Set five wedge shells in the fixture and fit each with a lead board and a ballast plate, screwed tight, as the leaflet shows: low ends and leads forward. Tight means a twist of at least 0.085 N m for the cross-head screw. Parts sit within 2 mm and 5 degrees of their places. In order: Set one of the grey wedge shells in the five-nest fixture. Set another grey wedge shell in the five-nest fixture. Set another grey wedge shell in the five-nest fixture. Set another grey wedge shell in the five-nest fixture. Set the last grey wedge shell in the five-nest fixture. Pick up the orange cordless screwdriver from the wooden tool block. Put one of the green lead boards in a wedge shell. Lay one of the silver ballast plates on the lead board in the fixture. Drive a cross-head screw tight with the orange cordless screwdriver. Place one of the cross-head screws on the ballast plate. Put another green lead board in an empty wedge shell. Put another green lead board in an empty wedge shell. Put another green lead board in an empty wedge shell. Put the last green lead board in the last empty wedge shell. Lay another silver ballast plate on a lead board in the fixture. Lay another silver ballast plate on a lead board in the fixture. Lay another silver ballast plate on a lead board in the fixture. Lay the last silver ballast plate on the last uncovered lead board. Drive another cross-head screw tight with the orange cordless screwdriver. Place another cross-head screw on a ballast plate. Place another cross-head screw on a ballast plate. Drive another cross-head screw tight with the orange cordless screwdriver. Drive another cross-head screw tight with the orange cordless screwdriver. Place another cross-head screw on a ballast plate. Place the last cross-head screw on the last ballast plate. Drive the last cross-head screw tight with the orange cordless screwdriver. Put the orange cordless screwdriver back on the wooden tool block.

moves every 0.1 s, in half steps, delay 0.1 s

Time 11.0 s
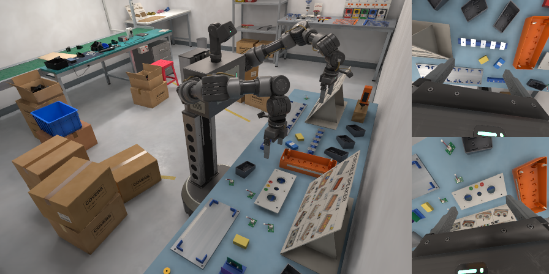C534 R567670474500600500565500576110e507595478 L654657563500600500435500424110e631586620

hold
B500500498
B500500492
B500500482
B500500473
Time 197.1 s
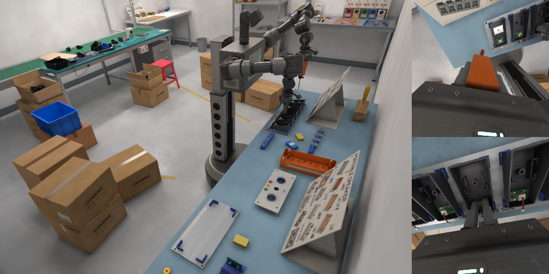C534 R626719637500600500446500416012e614618586 L664668692500600500409500458042e678583751

hold
hold
hold
R500500500498500501514
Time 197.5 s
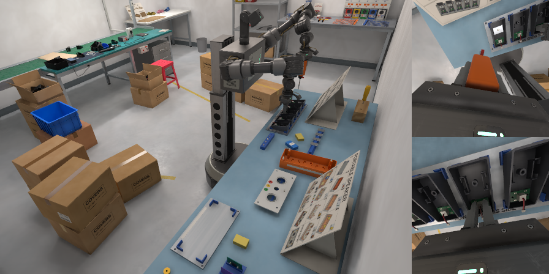C534 R627720637501600500446500416012e614618586 L664668692500600500409500458042e677583751

R500500500498500501509
hold
hold
R499488498
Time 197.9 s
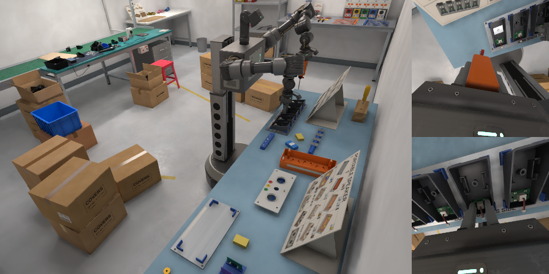C534 R627720637500600499446499416021e614618587 L664668692500600500409500458042e677583751

R499470498
R501444497e486446497
R500420496
R505418472500502500519
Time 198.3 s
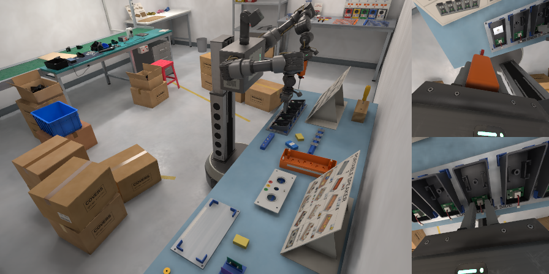C534 R627713636500600499446500416021e613614587 L664668692500600500409500458042e677583751

R512438436
R518468405
R522488390501500502500
R524498385
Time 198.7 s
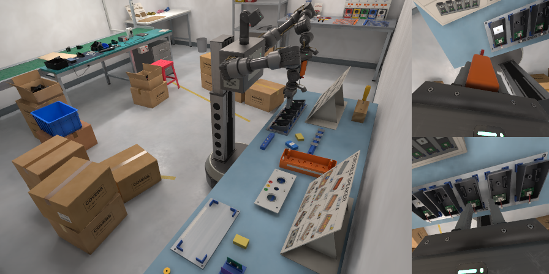C534 R629702624500600499445500416040e605604578 L664668692500600500409500458042e677583751

R525500387
R523500388
R524498389e458498457
R523500388e463498466
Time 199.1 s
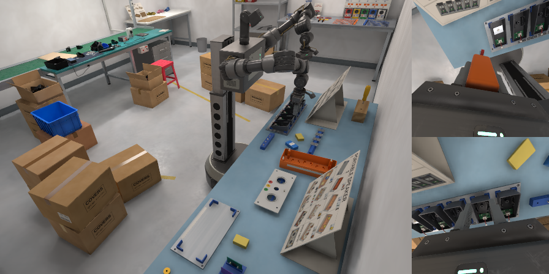C534 R634702602500600500445500416040e595605566 L664668692500600500409500458042e677583751

R523498388
R524500389
R524500389
R524500389
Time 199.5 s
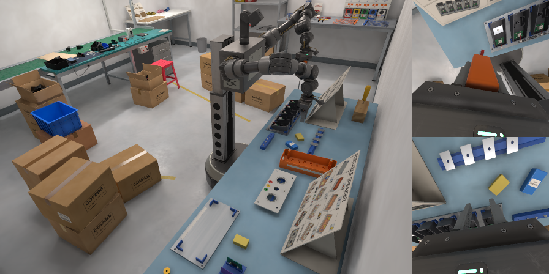C534 R639702580500600500445500416040e588605560 L664668692500600500409500458042e678583751

R523498388
R522502390e497526488
R523506392
R519524409
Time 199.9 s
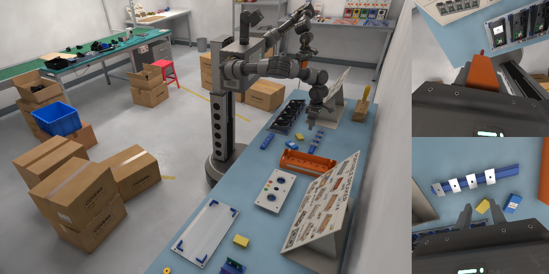C534 R643702559500600500445500416040e586608557 L664668692500600500409500458042e678583751

R514548437e515554495
R507562471
R502560488
R501540497
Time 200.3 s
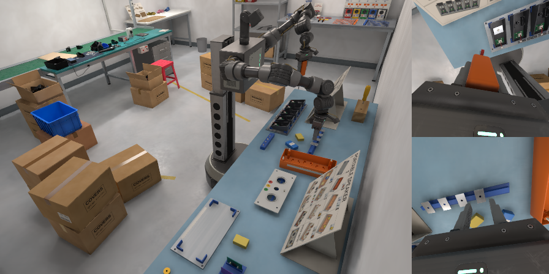C534 R646711548500600500445500416040e589617556 L664668692500600500409500458042e677583751

R499520503
hold
hold
hold
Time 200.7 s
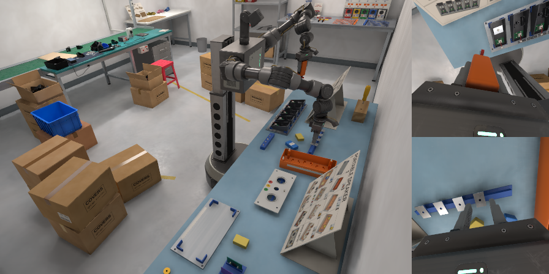C534 R646715548500600500445500416040e589621555 L664668692500600500409500458042e677583751

R500514500
R500530500
R501536502
R501528502
R500516500
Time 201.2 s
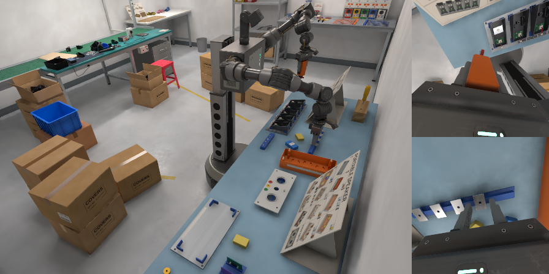C534 R646719548500600500445500416040e590624556 L664668692500600500409500458042e677583751

R500508500
hold
hold
hold
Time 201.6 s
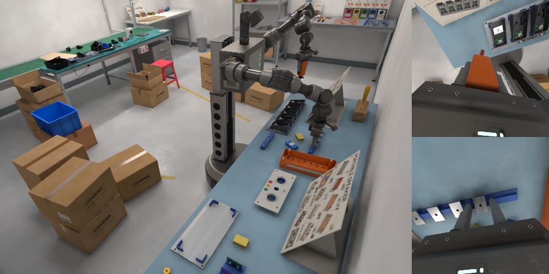C534 R646721548500600500445500416040e591625556 L664668692500600500409500458042e677583751

R497500499500502500474
hold
hold
hold
hold
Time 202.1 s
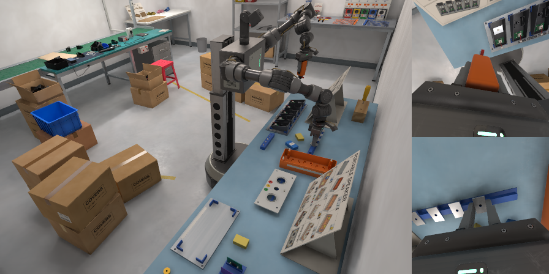C534 R646722548500600500444500417025e590625555 L664668692500600500409500458042e677583751

hold
R500480500
R500458500
R501428502
R499412509502502499500
R500418539502516499500
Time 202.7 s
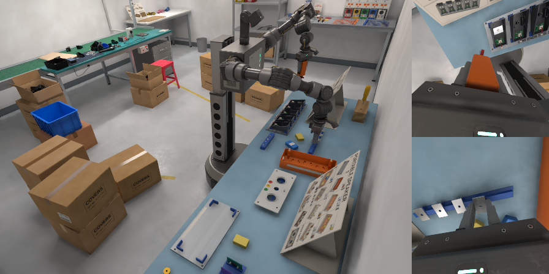C534 R646715548500600499444500417025e589621555 L664668692500600500409500458042e677583751

R499438574501532502500
R501466604501546502500
R502484617501552502500e518490516
R502498621500554500500e526486526
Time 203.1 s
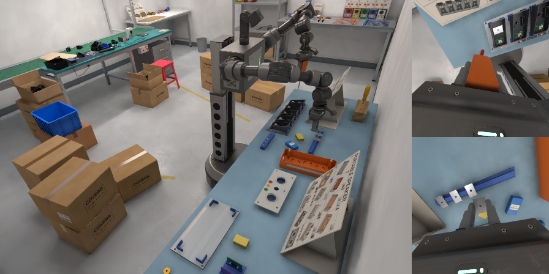C534 R646702560500600500430500428025e588613556 L664668692500600500409500458042e677583751

R503500623500554500500e533488531
R500500622502554499500e533496531
R501498624503554501500e540490542
R501500624503556501500e542490547
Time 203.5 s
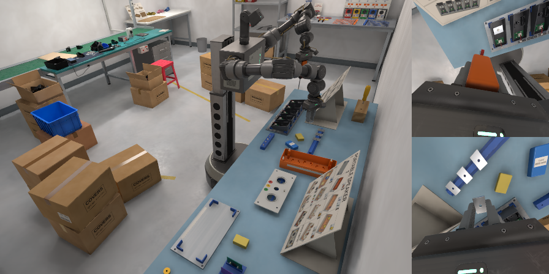C534 R647702583500600500410500457025e594612561 L664668692500600500409500458042e678583751

R501498624501556502500
R501500624500556500500e547496558
R502498621500554500500e548490566
R501500624502556499500e549494573
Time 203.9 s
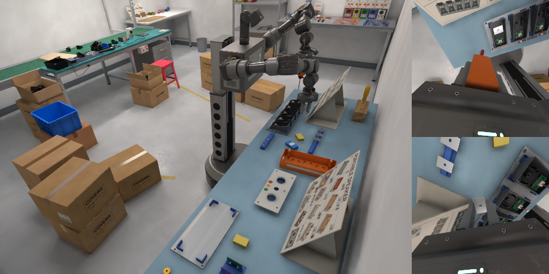C534 R647702607500600500400500493025e602611571 L664668692500600500409500458042e677583751

R501498624502554499500
R501500624500554500500e546500580
R501502619500554500500e543492590
R500518607500548500500
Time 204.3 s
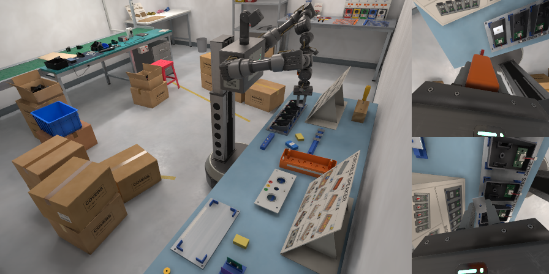C534 R648702630500600500404500529025e612610586 L664668692500600500409500458042e677583751

R501534589502540499500
R501546554502526499500
R501546522
R499532503
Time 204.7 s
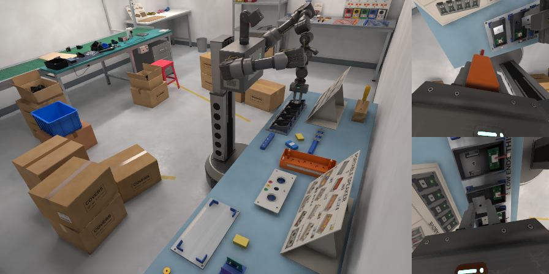C534 R648707648500600500415500553025e619614600 L664668692500600500409500458042e677583751

hold
hold
hold
hold
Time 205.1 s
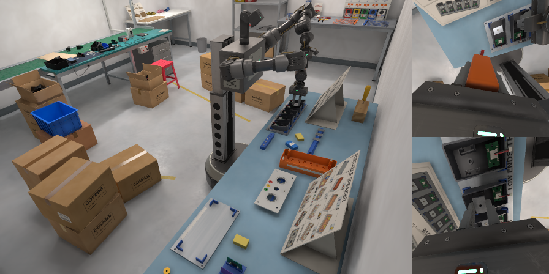C534 R648711648500600500416500554025e619617600 L664668692500600500409500458042e677583751

hold
hold
R499500498
hold
R499500498
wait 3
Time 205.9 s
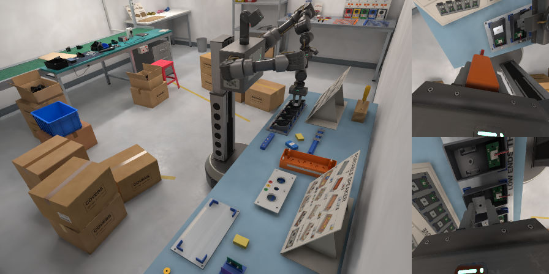C534 R648711648500600500416500554025e619617600 L664668692500600500409500458042e677583751

R500512500
R500524500
R500532500
R500528500
R500524500
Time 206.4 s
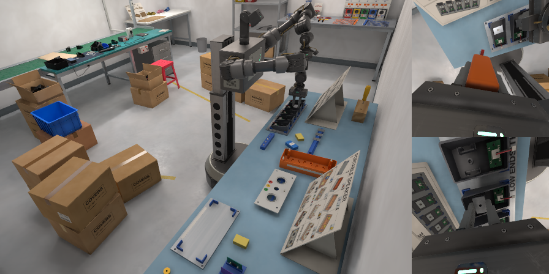C534 R648715648500600500416500554025e620620600 L664668692500600500409500458042e677583751

R500518500
R500510500
R498506501
hold
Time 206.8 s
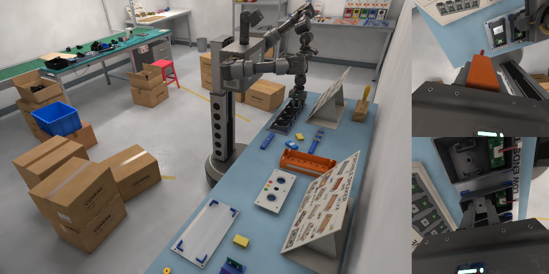C534 R648719648500600500416500554025e621623600 L664668692500600500409500458042e677583751

hold
R500500500498500501514
R500500500498502501507
hold
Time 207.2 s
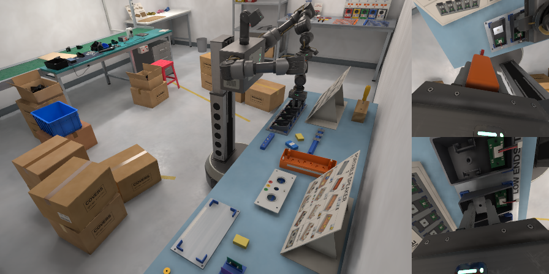C534 R648719648500600500416500554025e621623601 L664668692500600500409500458042e677583751

hold
R499496498
R497478499
R499452498500498500508e493458499
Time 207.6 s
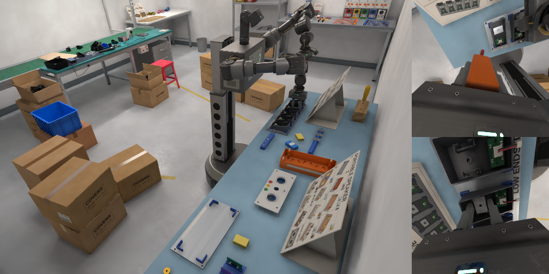C534 R648719648500600499416500555032e621623601 L664668692500600500409500458042e678583751

R499424492500494500500
R500408474500488500500
R495428439501472502500
R495464402501456502500
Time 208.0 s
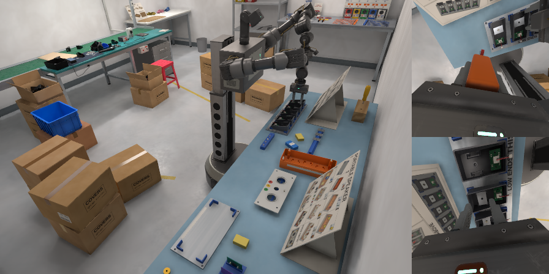C534 R648704645500600499413500550040e618613599 L664668692500600500409500458042e678583751

R492490379501444502500
R492498375500442500500e452480418
R493498377500440500500e451480427
R493498379500440500500e449480433
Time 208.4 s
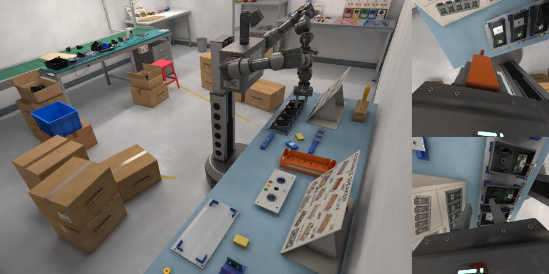C534 R647702623500600500401500516040e610607584 L664668692500600500409500458042e677583751

R499498376500438500500
R503498375500438500500
R511500373500436500500
R517500377500436500500
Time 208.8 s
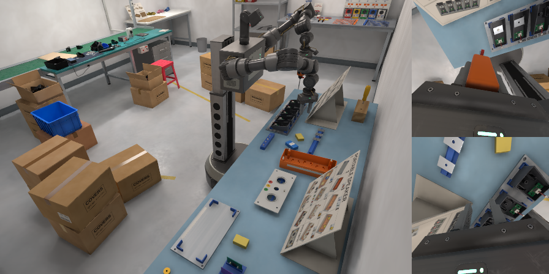C534 R647702599499600500403499475040e600604572 L664668692500600500409500458042e677583751

R520500380498434501500
R522500379498432501500e484512479
R522500379500434500500e490528476
R520508385500438500500e493544475
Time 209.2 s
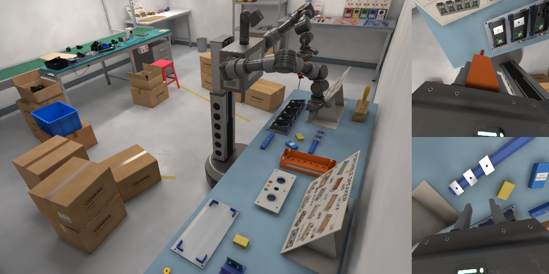C534 R651702576499600500423499436040e596605567 L664668692500600500409500458042e677583751

R515532409499452498500e503552481
R509560444499468498500e507560486
R504568474e509558492
R501556493e509546496
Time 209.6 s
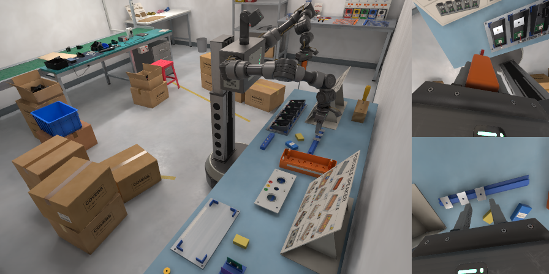C534 R653709560499600500444500417040e596614563 L664668692500600500409500458042e678583751

R500532500
hold
hold
R498498501500498500500
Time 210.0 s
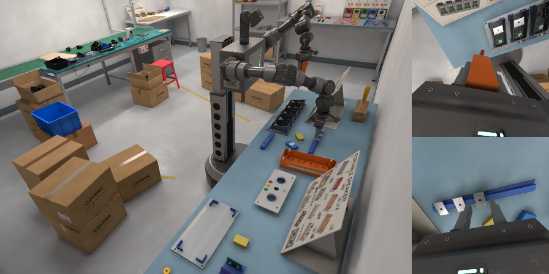C534 R653715559500600500444500417040e597620562 L664668692500600500409500458042e678583751

hold
hold
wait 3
R499500503
hold
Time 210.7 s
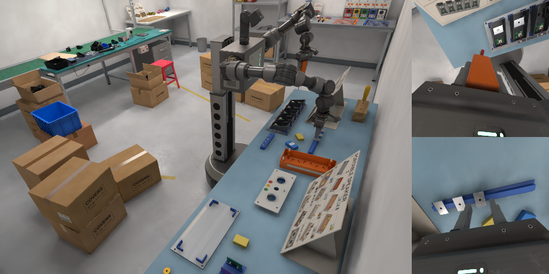C534 R653715559500600500445500416040e597620562 L664668692500600500409500458042e677583751

hold
hold
R500514500
R502528499
R502534499
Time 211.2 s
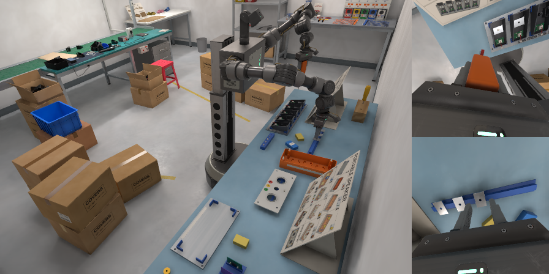C534 R653716560500600500445500416040e597620562 L664668692500600500409500458042e677583751

R501528497
R499518498
R497508499499502498474
R498502501
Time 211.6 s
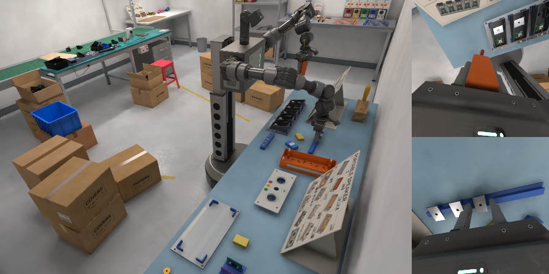C534 R654721559499600500445500416040e598624562 L664668692500600500409500458042e678583751

hold
hold
hold
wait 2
R500484500
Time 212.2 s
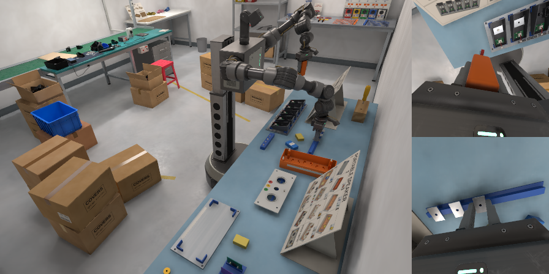C534 R653721559500600500445500417025e597625562 L664668692500600500409500458042e677583751

R500462500
R500432500
R498416505500504500500
R491418534500520500500
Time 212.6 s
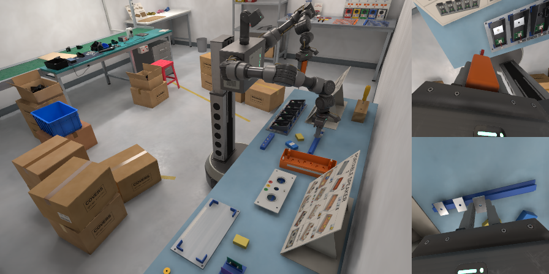C534 R654713559500600500444500417025e596620562 L664668692500600500409500458042e678583751

R483436566501540502500
R476462595501558502500
R474484607501568502500e498492501
R471498615502572499500e507488510
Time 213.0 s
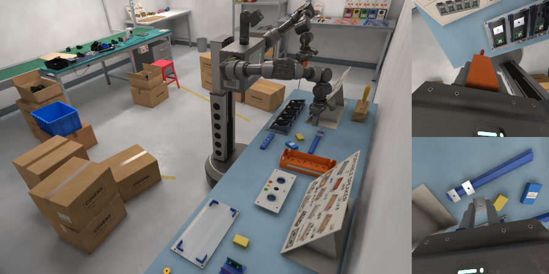C534 R650702572500600499424500435025e594613561 L664668692500600500409500458042e678583751

R472500617502574499500e514488518
R470500617502574499500e523488527
R470500617503574501500e530492535
R471500615501572502500e533496536
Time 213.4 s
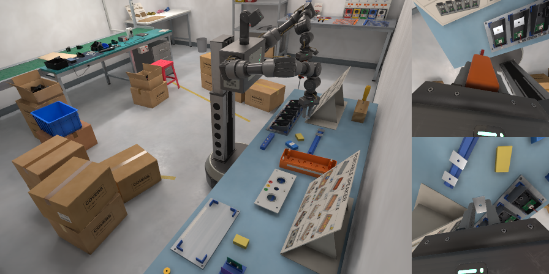C534 R645702595501600500402501479025e596611564 L664668692500600500409500458042e678583751

R473498614501572502500e537492545
R471500615501572502500e537484551
R471502610502570499500
R475518598502562499500
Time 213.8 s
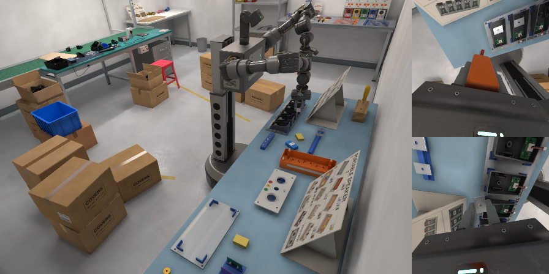C534 R640702617500600500404500527025e603609572 L664668692500600500409500458042e677583751

R480538580503552501500
R489548546501532502500
R493546520
R497530503
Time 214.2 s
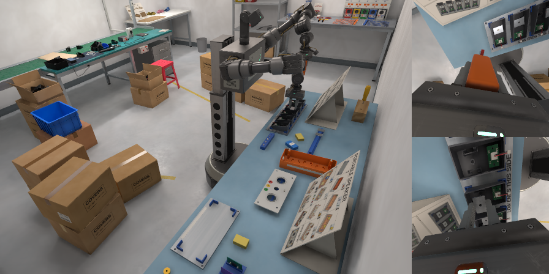C534 R636709630500600500416499554025e610614580 L664668692500600500409500458042e677583751

hold
hold
hold
hold
R502512499
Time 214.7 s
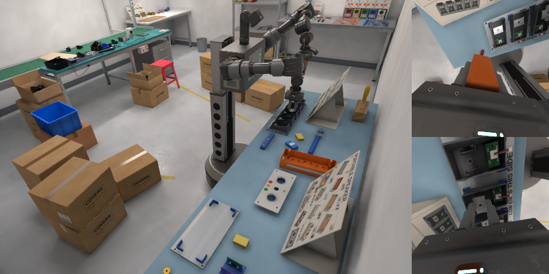C534 R636711630500600500416500554025e611617581 L664668692500600500409500458042e677583751

R502522499500502500500
R502530499
R500526500
R500522500499500498500
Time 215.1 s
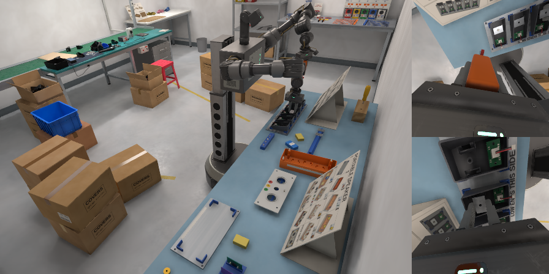C534 R637715630499600500416499555025e611620581 L664668692500600500409500458042e677583751

R500514500
R500510500
hold
hold
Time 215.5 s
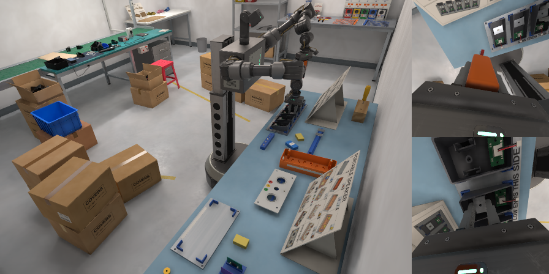C534 R637718630500600500416500555025e612623581 L664668692500600500409500458042e677583751

hold
R498500501500500500514
R498500501500500500507
hold
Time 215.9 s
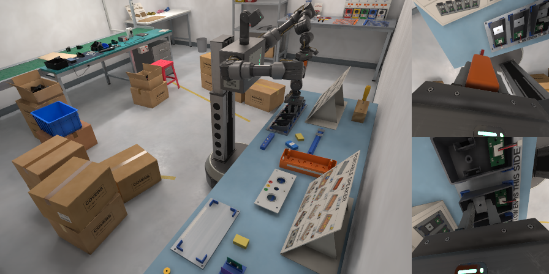C534 R637719630500600500416500555034e612623581 L664668692500600500409500458042e677583751

hold
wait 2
R499496498
R499478498e497474503
R501454497500498500508e492460497
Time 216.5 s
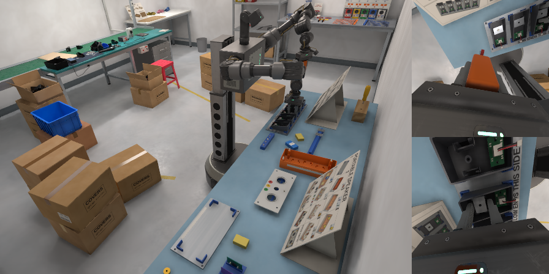C534 R636719630500600500416500555032e612623581 L664668692500600500409500458042e677583751

R504426489500492500500e483442492
R509412476500482500500e473434483
R521432443500458500500e467444473
R534464411500434500500e463462464
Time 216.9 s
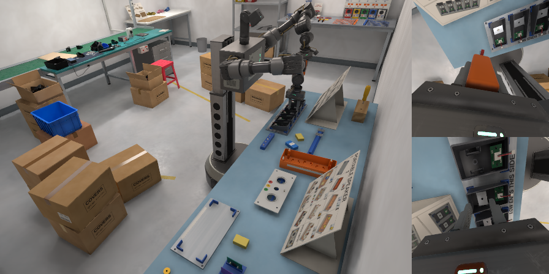C534 R637707628500600500414500550040e609613580 L664668692500600500409500458042e678583751

R542490390500420500500
R547498386500416500500
R547498386500414500500
R546500389498412501500
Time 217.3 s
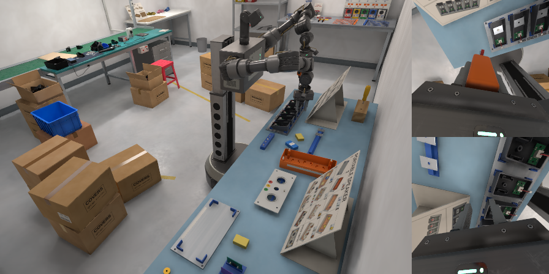C534 R645702610500600500400500505040e602608573 L664668692500600500409500458042e677583751

R544500390497414499500e491488493
R546500389499414498500e496488502
R547502386499414498500e503502501
R544508394499418498500e510528498
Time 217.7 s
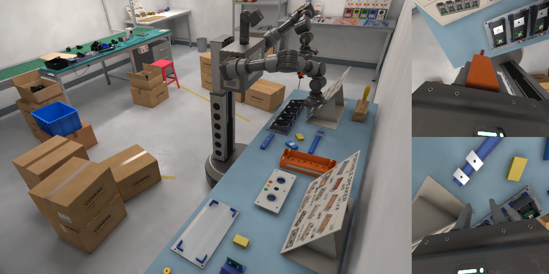C534 R654702588500600500413500450040e600606571 L664668692500600500409500458042e678583751

R532532419499438498500e515550494
R519558448500460500500e517566495
R508568477498480501500e512566493
R504558494
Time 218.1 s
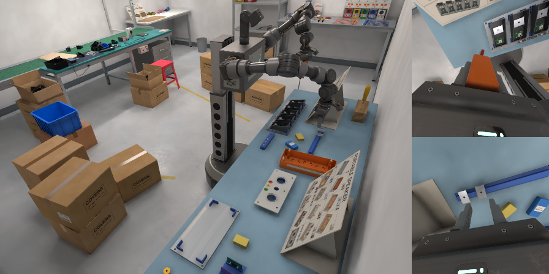C534 R660707571500600501442501418040e602613570 L664668692500600500409500458042e678583751

R500532500
R499512503
R498500501
hold
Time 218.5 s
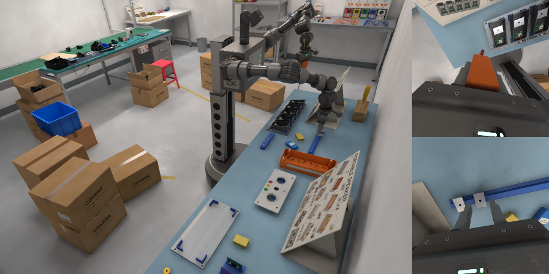C534 R661715570500600500445500416040e604620570 L664668692500600500409500458042e678583751

hold
hold
R500514500
R501528502
R501534502
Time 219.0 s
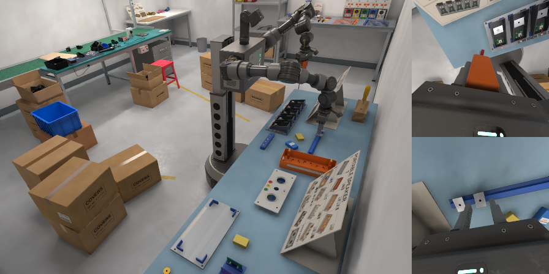C534 R661716570500600500445500417040e604621570 L664668692500600500409500458042e678583751

R500526500 L500498500
R500516500
R498508501502498499474
hold
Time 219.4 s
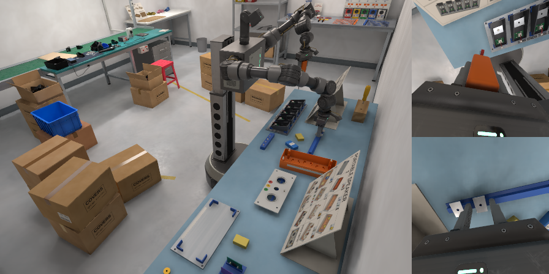C534 R661721571500600500445500417040e605624570 L664668692500600500409500458042e678583751

hold
R500500500
hold
hold
hold
